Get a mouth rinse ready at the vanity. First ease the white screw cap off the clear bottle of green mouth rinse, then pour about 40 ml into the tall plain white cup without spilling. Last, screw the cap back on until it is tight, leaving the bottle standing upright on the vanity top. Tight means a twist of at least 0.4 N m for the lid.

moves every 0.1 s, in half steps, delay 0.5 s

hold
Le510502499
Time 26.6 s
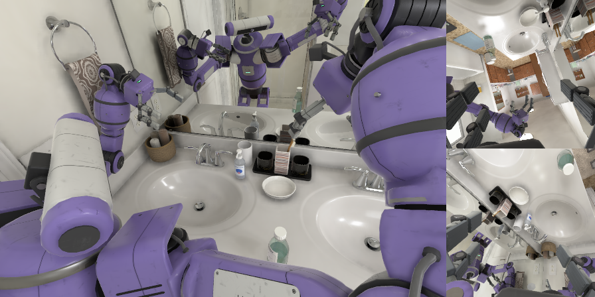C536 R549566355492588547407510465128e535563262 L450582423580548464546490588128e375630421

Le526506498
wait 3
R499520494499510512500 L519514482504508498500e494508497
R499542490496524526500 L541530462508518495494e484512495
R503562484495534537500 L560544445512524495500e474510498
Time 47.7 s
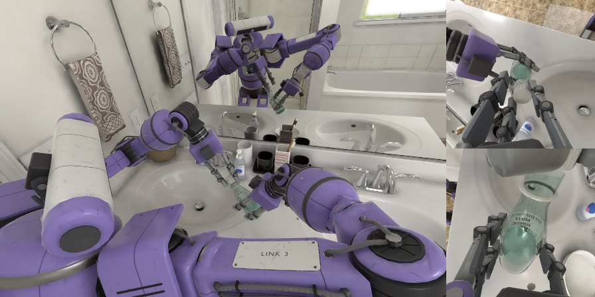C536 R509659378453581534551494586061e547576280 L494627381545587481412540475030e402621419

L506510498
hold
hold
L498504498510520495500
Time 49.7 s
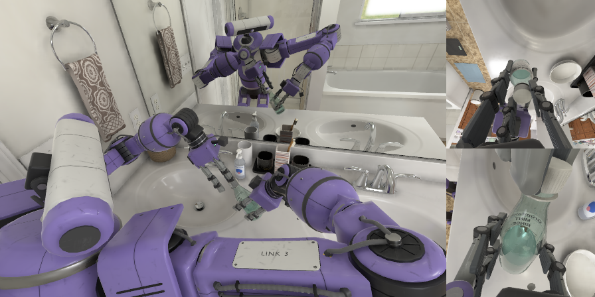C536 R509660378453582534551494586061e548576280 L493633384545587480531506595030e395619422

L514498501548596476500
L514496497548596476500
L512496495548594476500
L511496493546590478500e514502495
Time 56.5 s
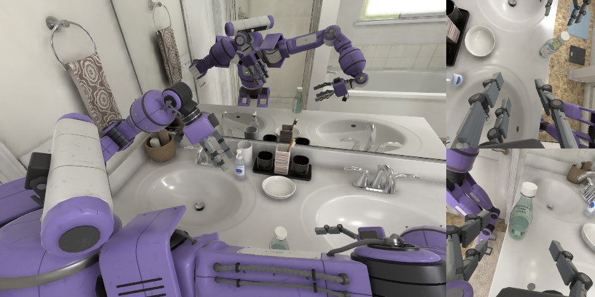C536 R554654329415542530533500594109e548578277 L491614388545587479506474404054e394604423

hold
hold
hold
hold
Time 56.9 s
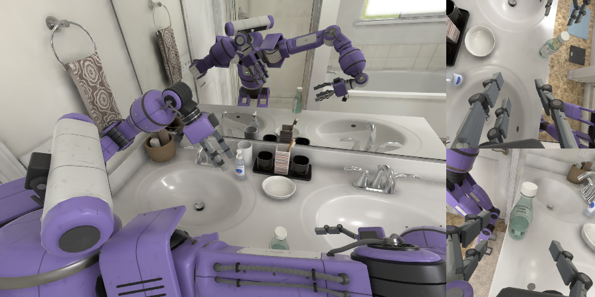C536 R554654329415542530533500594109e548578277 L491614388545587479506474404054e394603423

hold
hold
hold
hold
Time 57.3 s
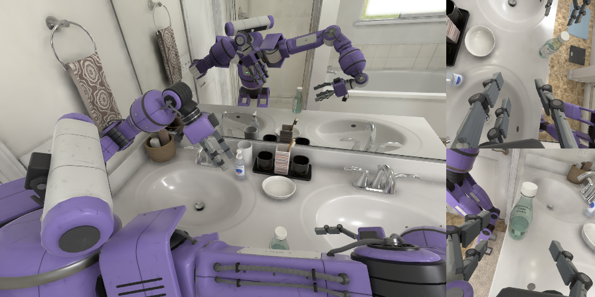C536 R554654329415542530533500594109e548578277 L491614388545587479506474404054e394603423

hold
hold
hold
hold
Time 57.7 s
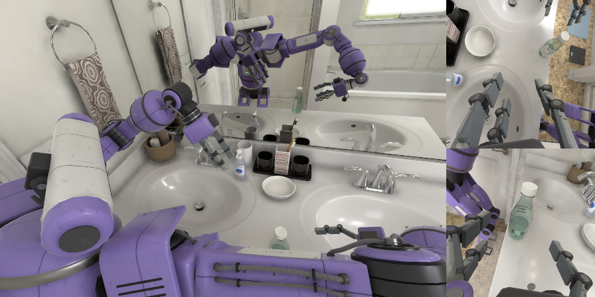C536 R554654329415542530533500594109e548578277 L491614388545587479506474404054e394603423

done
